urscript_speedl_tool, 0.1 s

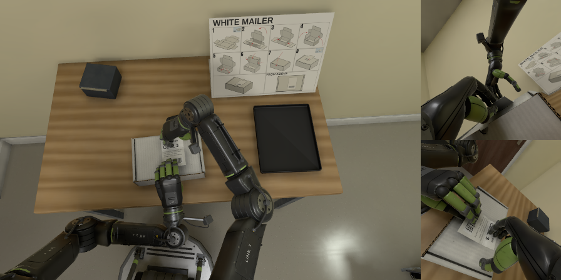R -97 840 312, 18 98 2, -98 18 -4, 58, tips 15 9 124, 21 82 126, 4 83 125, -12 85 122, -28 87 109. L -118 836 234, -13 41 90, 6 91 -40, 3, tips 15 -38 124, 20 -56 125, 4 -55 125, -12 -52 121, -27 -53 110. Base. Camera 938, 0 93 36, 100 0 0

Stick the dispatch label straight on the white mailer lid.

speedl(in_tool([0.000, 0.000, 0.000, 0.00, 0.00, 0.00]), a=5) # right
rq_move(85) # right
set_thumb([0.000, 0.000, 0.000]) # right
set_index([0.000, 0.000, 0.000]) # right
set_middle([0.000, 0.000, 0.000]) # right
set_ring([0.000, 0.000, 0.000]) # right
set_little([0.000, 0.000, 0.000]) # right
speedl(in_tool([0.000, -0.007, 0.001, 0.00, 0.00, 0.00]), a=5) # left
rq_move(209) # left
set_thumb([0.000, 0.017, 0.000]) # left
set_index([0.000, 0.000, 0.000]) # left
set_middle([0.000, 0.000, 0.000]) # left
set_ring([0.000, -0.012, 0.000]) # left
set_little([0.000, 0.000, 0.000]) # left
set_base([0.000, 0.000, 0.00])
